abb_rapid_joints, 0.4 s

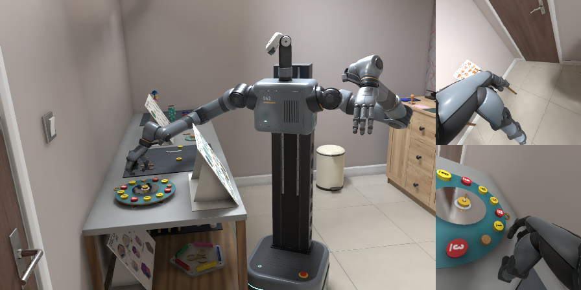R joints -24 61 18 103 45 -57 32, 436 -627 52, -1 -2 -100, 87 -50 0, 25, tips 17 18 108, 27 75 109, 6 44 74, -13 40 66. L joints 13 75 24 127 77 -99 33, 476 374 357, 0 0 -100, -100 0 0, 96, tips 17 13 122, 29 -106 123, 6 -107 125, -18 -107 121. Torso joints 626. Base. Camera 1896 460 736, -87 -39 -30, -39 92 -5
T_ROB_R: MoveAbsJ [-24.2,61.3,18.0,103.2,44.6,-56.8,31.8], vmax, fine, tool0;
T_ROB_R: g_MoveTo 24.8;
T_ROB_R: Set_thumb [17.2,18.1,107.6];
T_ROB_R: Set_index [26.5,74.9,108.9];
T_ROB_R: Set_middle [5.6,44.0,74.4];
T_ROB_R: Set_ring [-13.1,40.3,66.3];
T_ROB_L: MoveAbsJ [13.2,74.9,24.3,127.4,76.9,-98.7,33.5], vmax, fine, tool0;
T_ROB_L: g_MoveTo 96.0;
T_ROB_L: Set_thumb [16.8,12.6,122.0];
T_ROB_L: Set_index [29.1,-106.0,123.5];
T_ROB_L: Set_middle [5.6,-106.9,124.6];
T_ROB_L: Set_ring [-18.0,-107.0,121.0];
Set_torso [625.7];
Set_base [0.0,0.0,0.0];

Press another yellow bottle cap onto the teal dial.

T_ROB_R: MoveAbsJ [-45.3,57.9,38.5,106.1,79.5,-53.3,-16.9], vmax, fine, tool0;
T_ROB_R: Set_thumb [17.3,17.8,107.4];
T_ROB_R: Set_index [26.5,75.0,108.9];
T_ROB_R: Set_middle [5.6,44.0,74.6];
T_ROB_R: Set_ring [-13.3,40.3,66.4];
T_ROB_L: MoveAbsJ [13.1,74.9,24.4,127.5,76.9,-98.7,33.5], vmax, fine, tool0;
